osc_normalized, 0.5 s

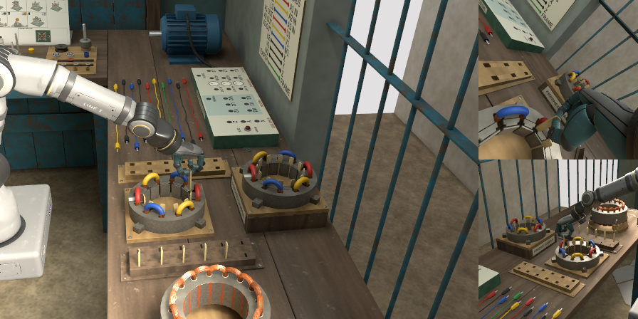R 539 15 906, 8 1 -100, 98 20 8, 0, tips 15 32 90, 16 44 92, 6 38 53. Base. Camera 373 -1055 1637, 22 82 -53, 97 -21 7

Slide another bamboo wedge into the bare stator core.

[0.000, 0.001, -0.071, 0.000, 0.001, 0.008, 1.00, 0.000, 0.000, 0.000, 0.000, 0.000, 0.000, 0.000, 0.000, 0.000, 0.000, 0.000, 0.000]
